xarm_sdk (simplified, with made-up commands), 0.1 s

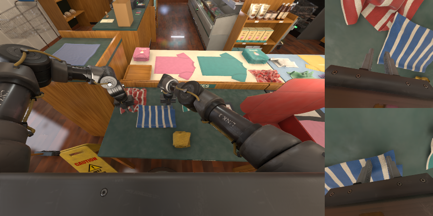R 633 -41 814, 4 0 -100, 4 -100 0, 37. L 541 218 893, 1 -14 -99, 12 -98 14, 26. Base. Head 0 54. Camera 122 0 1503, 58 0 -81, 0 -100 0
right.set_servo_cartesian([633.2, -40.8, 813.9, 179.9, -2.1, 2.6])
right.set_gripper_position(286)
left.set_servo_cartesian([540.8, 218.2, 892.9, 172.2, 0.2, 7.1])
left.set_gripper_position(204)
base.move(0.0, 0.0, 0.0)
head.move(0.0, 54.4)

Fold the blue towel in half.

right.set_servo_cartesian([632.3, -40.7, 812.7, 180.0, -2.1, 2.6])
right.set_gripper_position(255)
left.set_servo_cartesian([541.0, 218.0, 892.7, 172.2, 0.3, 7.1])
head.move(-0.1, 54.4)
